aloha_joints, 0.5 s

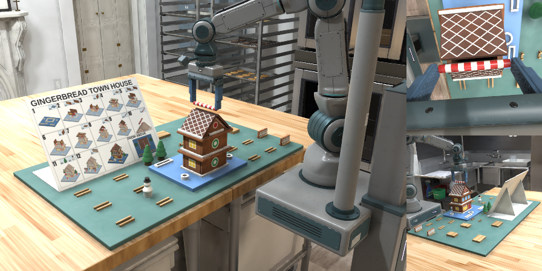R joints -58 3 -29 110 1 67 -62, 400 199 1161, 0 0 -100, 100 2 0, 100. Torso joints 556. Base. Camera -483 1089 1547, 66 -66 -37, -71 -71 0
[-1.013, 0.054, -0.501, 1.916, 0.025, 1.175, -1.085, 0.90, 0.556, 0.000, 0.000, 0.000]

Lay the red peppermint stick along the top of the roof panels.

[-1.006, 0.062, -0.501, 1.946, 0.036, 1.136, -1.091, 0.89, 0.556, 0.000, 0.000, 0.000]
